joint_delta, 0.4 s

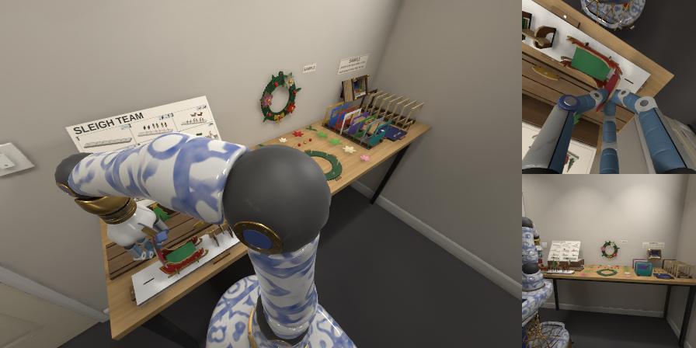R joints -42 0 -11 110 -2 72 -56, 359 171 152, -1 -4 -100, 4 100 -4, 1, tips 0 -10 147, 6 5 147, -6 5 146. Torso joints 402. Base. Head -38 42. Camera 6 100 613, 59 -46 -67, -61 -79 0

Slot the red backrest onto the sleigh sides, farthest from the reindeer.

R508510494508518491477499t500509495i490492493m510494494 B500500500
